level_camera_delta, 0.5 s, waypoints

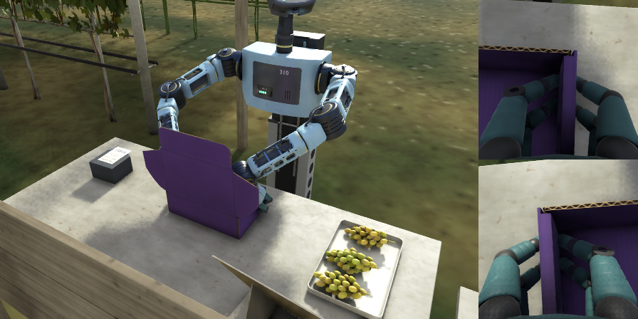R -179 825 1138, 23 88 42, 84 4 -54, 4, tips 19 -16 129, 19 5 128, -19 7 128, -19 -13 129. L 56 823 1005, 25 87 43, 88 -2 -47, 4, tips 19 17 129, 19 -4 128, -19 -5 128, -19 15 129. Base. Camera 856, -1 53 85, 100 1 0

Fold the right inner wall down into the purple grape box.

R498501498501500499496t500507497i500492496m500490495r500509496 L498501498500500500496t500494498i500507496m500509495r500490496 B500500500
